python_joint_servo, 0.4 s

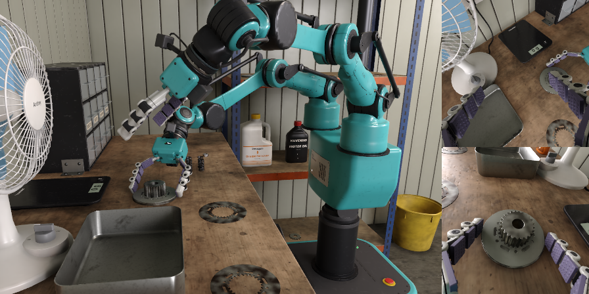R joints -35 76 110 44 46 126, 720 459 12, 28 80 -53, 94 -33 0, 106. L joints 43 60 85 43 76 104, 727 601 202, 63 -32 -71, -45 -89 0, 110. Torso joints 51. Camera 663 1263 344, -12 -96 -27, -99 13 -1
right.servo_j([-0.609, 1.330, 1.922, 0.761, 0.807, 2.196])
right.gripper.move(0.106)
left.servo_j([0.755, 1.043, 1.476, 0.755, 1.324, 1.820])
left.gripper.move(0.110)
torso.move(0.051)

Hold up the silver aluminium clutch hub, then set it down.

right.servo_j([-0.610, 1.333, 1.920, 0.761, 0.808, 2.197])
right.gripper.move(0.094)
left.servo_j([0.753, 1.054, 1.466, 0.755, 1.322, 1.822])
